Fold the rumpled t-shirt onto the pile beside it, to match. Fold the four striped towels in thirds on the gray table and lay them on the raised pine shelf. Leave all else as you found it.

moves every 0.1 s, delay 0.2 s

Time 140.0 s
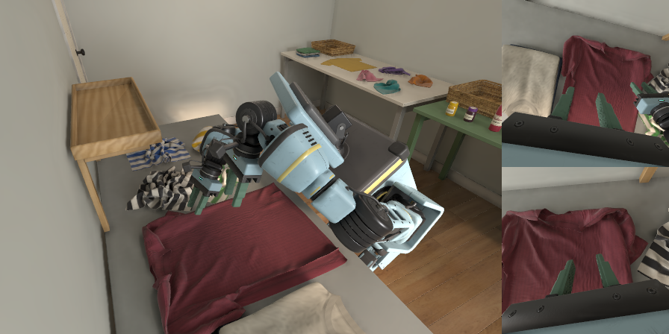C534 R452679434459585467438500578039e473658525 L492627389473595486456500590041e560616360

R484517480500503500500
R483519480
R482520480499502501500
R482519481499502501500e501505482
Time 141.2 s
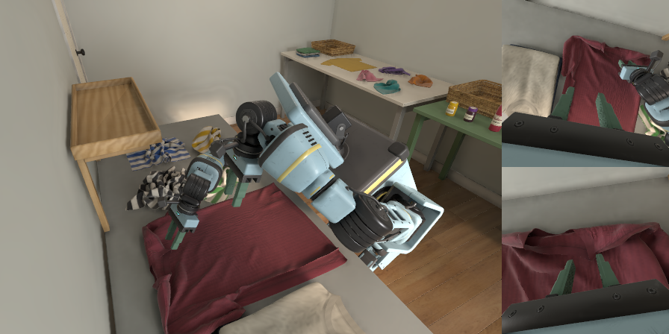C534 R436696417457585470443500582039e474665507 L492627389473595486456500590041e560616360

R492517501
R494514500
R494511501
R495509501
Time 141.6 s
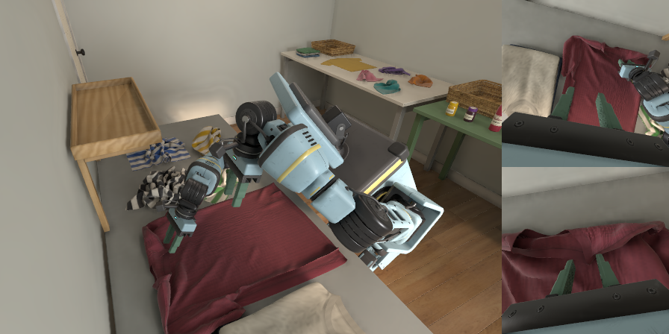C534 R432702417456585470444500583039e474668507 L492627389473595486456500590041e560617360

R497507500
R498504500
hold
hold
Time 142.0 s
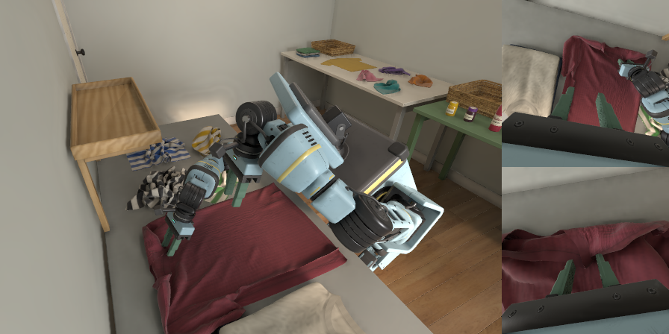C534 R431705417456585470444500583039e474669507 L492627389473595486456500590041e560617360

R500500500500501501461
hold
R500500500500500500500
hold
hold
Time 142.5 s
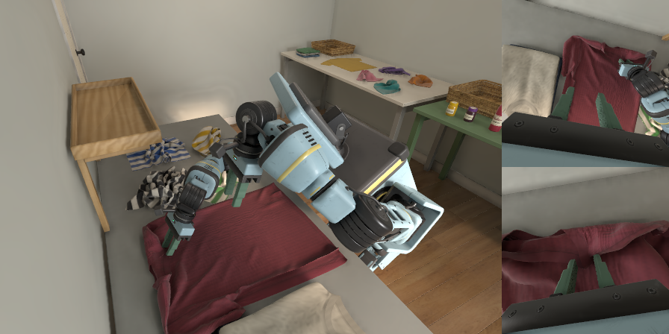C534 R431705417455585471445500583016e474669507 L492627389473595486456500590041e560617360

hold
hold
hold
hold
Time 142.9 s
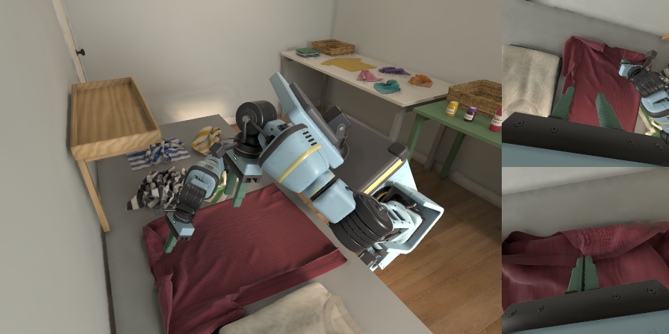C534 R431705417456585471444500583002e474669507 L492627389473595486456500590041e560617360

hold
R498494499499500501500
R495488498498500502500
R493485497498499503500
R493486496498499503500
R494486496498500502500e500492499
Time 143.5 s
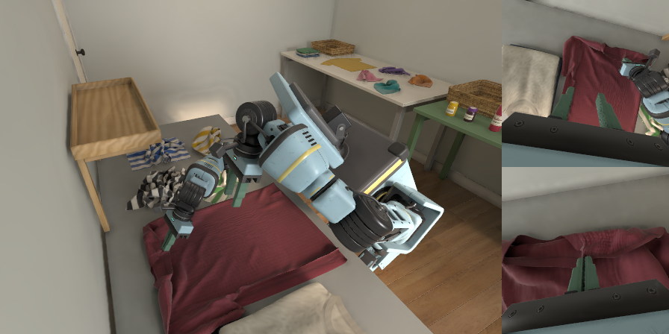C534 R429701417454583469444500583002e474668507 L492627389473595486456500590041e560617360

R494487497499500502500e500491498
R496491498
hold
hold
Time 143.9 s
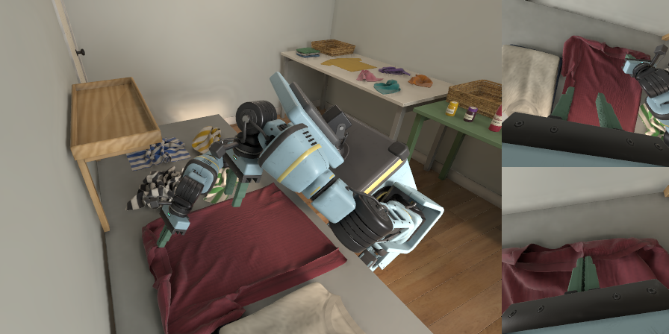C534 R427696415452581467444500583002e474665506 L492627389473595486456500590041e560616360

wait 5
R499499500499500501500
R494495497498500503500
R488491494497499504500
R485491492496499505500
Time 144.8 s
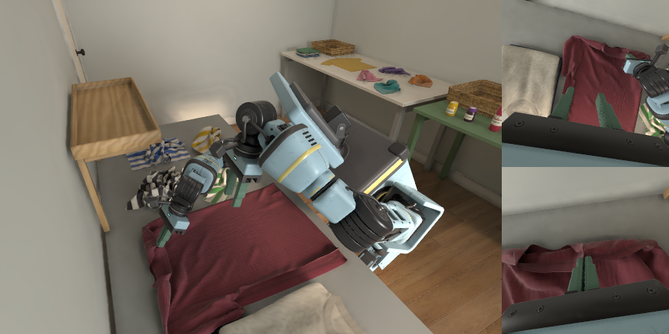C534 R426696415451580466444500583002e474665506 L492627389473595486456500590041e560616360

R484493492496499505500
R484495492496499506500
R484497493496499506500
R485500493497499505500
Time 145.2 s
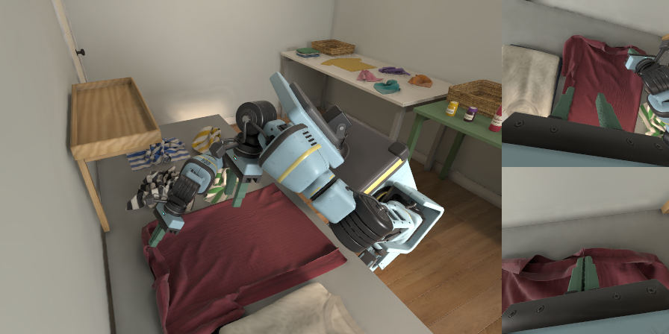C534 R420692412446575462443500582002e475665504 L492627389473595486456500590041e560616360

R485502492497499504500
R485506492497500504500
R484509493497500504500
R485512492497499504500
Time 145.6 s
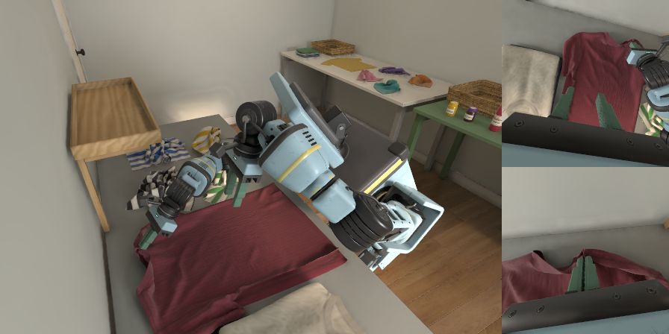C534 R413692409441569458442500581002e475667501 L492627389473595486456500590041e560616360

R485515492497499504500e502506491
R485518492498499504500
R485518493498499504500
R491513496498500502500
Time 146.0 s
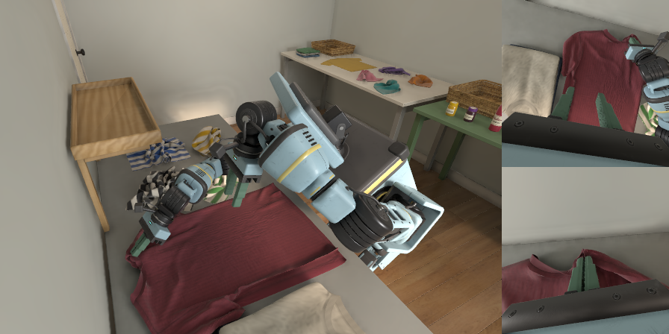C534 R406698405438564454441500581002e477670497 L492627389473595486456500590041e560617360

hold
hold
hold
hold
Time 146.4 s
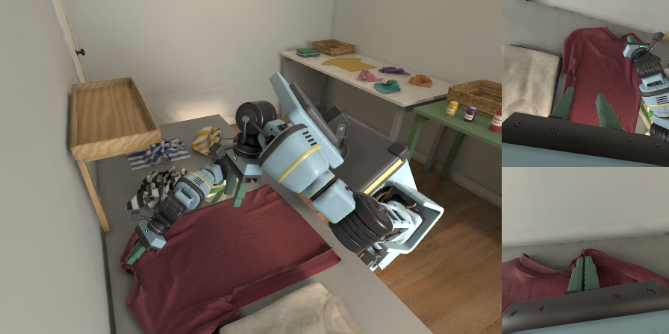C534 R403702404436561453441501581002e477672496 L492627389473595486456500590041e560616360

hold
R499499500500500500513
R499497500500500500528
R499496499
R500494500500500500515
R503489502501500499500
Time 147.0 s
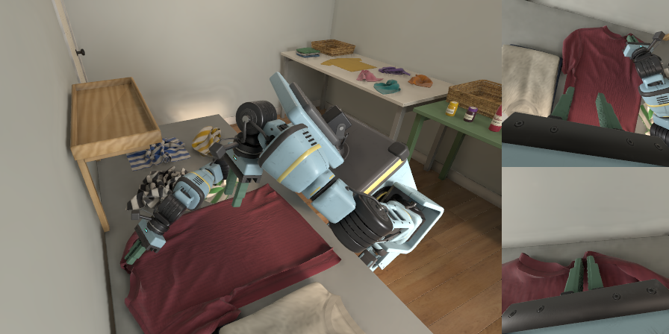C534 R403702404436561453441501581023e477671495 L492627389473595486456500590041e560616360

R506484505502500498500
R509477508502500498500
R512472510502500498504
R514471513502500497500
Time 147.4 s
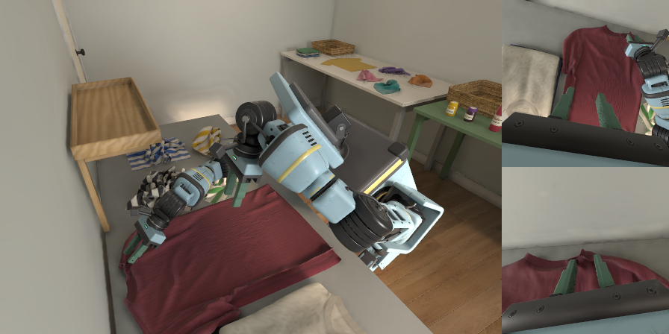C534 R405696405437563454441500581031e476668498 L492627389473595486456500590041e560616360

R515475514503500497500e496485516
R515479515503500496500e496484514
R515482515504499495500
R514484517505499494500
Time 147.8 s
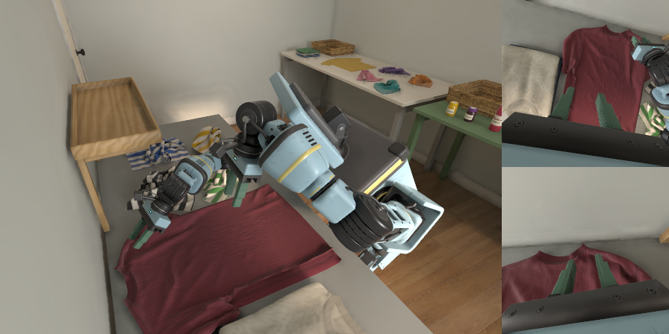C534 R411685411440567456441500581035e474662504 L492627389473595486456500590041e560617360

R514484519505499494500
R515484520504499495500
R514484522504499495500
R514485525505499494500
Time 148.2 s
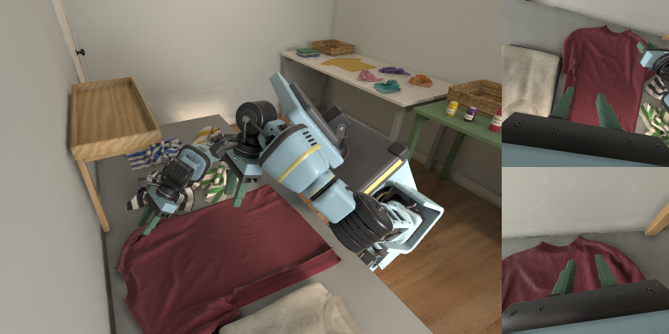C534 R417677418446574460440499580035e473657510 L492627389473595486456500590041e560617360

R515484526505499494503
R515485528504499494500
R515486529504499494500e501489522
R514486532505499494500
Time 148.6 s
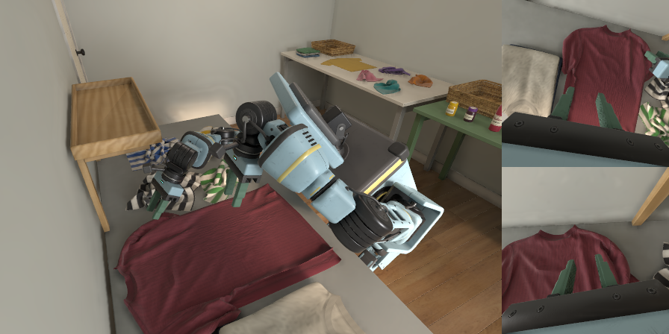C534 R424671429453581464438499579038e473654518 L492627389473595486456500590041e560617360

R515487533505499494500
R515489535505500494500
R515489537505500495500
R515489538505499495500
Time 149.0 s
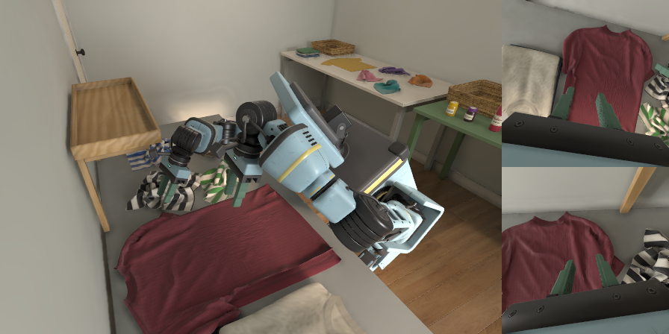C534 R431665443461587469437499578038e474650528 L492627389473595486456500590041e560616360

R516490540504499494500
R516491541504499494500
R516492543505499494500e508495529 Le500500501
R516493544505499494500e510495531
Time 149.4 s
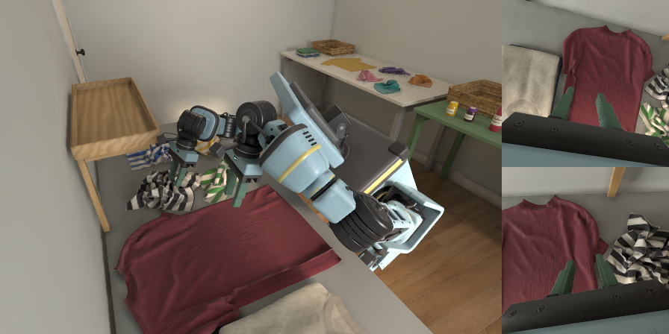C534 R437661460468591474436499577038e476648539 L492627389473595486456500590041e560616360

R517493546505499494500e512494532
R517495548505499494500e515492534
R516496546504499494500e517492534
R510498529503500496500
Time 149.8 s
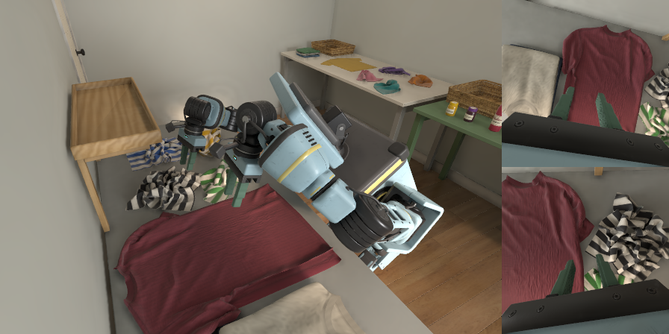C534 R445657479476595480434499576038e481646553 L492627389473595486456500590041e560616360

hold
R500501499
R499500499500500500500
L500499500
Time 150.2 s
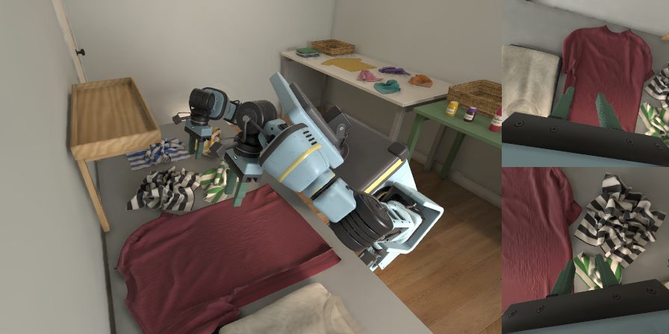C534 R448657489480597483434500575038e483645559 L492627389473595486456500590041e560616360

R500495501e498503497 L501495501e495502501
R501487500e495502493 L501487501e494498502
R501480499e495498490 L501480500e497487503
R500475500500500501500e495493489 L501474500e501479505
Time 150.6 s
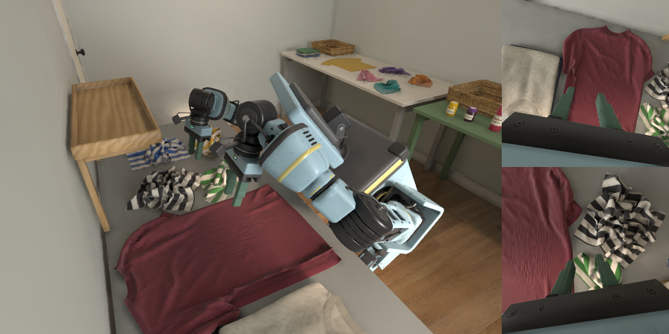C534 R448655489480596483434500575038e482645557 L492625389473595486456500590041e558616361

R500473500e497488490 L500472500499500501500e502476506
R500475500e499482494 L500475500e502477505
R500477500e501480497 L500478500e502479504
R500481500e502481499 L500481500e501481503
